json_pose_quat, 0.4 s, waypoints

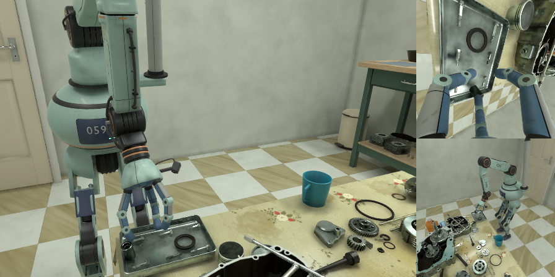R 454 80 65, 56 10 -82, 80 -33 51, 57, tips 0 -28 147, 24 14 147, -53 11 149. Camera 987 -1 474, -87 34 -36, 36 93 0
{"arm": {"position": [0.454, 0.080, 0.065], "rotation": [0.132, 0.771, 0.562, 0.269], "gripper": 0.057, "thumb": [0.000, -0.028, 0.147], "index": [0.024, 0.014, 0.147], "middle": [-0.053, 0.011, 0.149]}}

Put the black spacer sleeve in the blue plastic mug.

{"arm": {"position": [0.461, 0.065, 0.073], "rotation": [0.161, 0.725, 0.619, 0.254], "gripper": 0.040, "index": [0.024, 0.014, 0.146], "middle": [-0.025, 0.014, 0.147]}}
